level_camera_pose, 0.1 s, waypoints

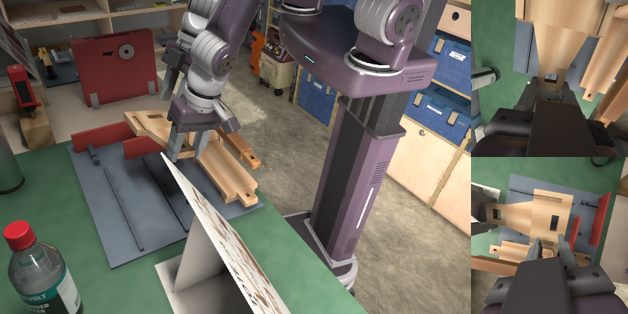R -130 430 732, -34 90 -27, -78 -11 61, 34. L -87 469 585, -27 96 -2, 81 24 54, 46. Camera 656, 3 63 77, 100 -4 0
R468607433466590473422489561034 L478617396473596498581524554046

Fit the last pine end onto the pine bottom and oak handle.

R461607434472595483439496579034 L479616397473596498583525549037
